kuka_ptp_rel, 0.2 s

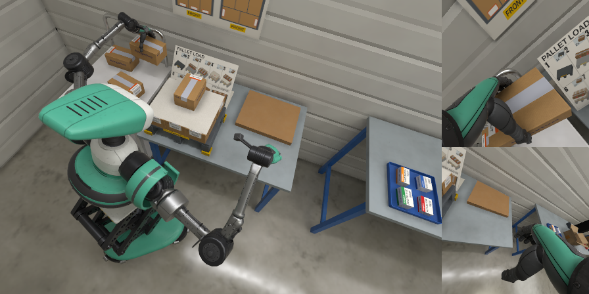R joints 132 98 -78 113 -90 94 -161, 415 -447 367, -1 0 -100, 100 -7 -1, 80, tips 15 -1 125, 21 94 126, 4 94 125, -12 95 122, -27 96 107. L joints 109 63 -80 63 76 -68 16, 658 519 259, 2 0 -100, -96 -28 -1, 96, tips 14 15 121, 22 -112 121, 4 -111 123, -12 -111 119, -28 -104 102. Torso joints 163. Base. Camera -61 -525 1160, 45 26 -85, 64 -76 11

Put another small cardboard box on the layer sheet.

R: PTP_REL {A1 0.06, A2 -0.07, A3 0.08, A4 -0.04, A5 0.02, A6 0.10, A7 0.02}
L: PTP_REL {A1 3.87, A2 -1.98, A3 0.85, A4 0.78, A5 0.44, A6 -4.82, A7 -0.05}
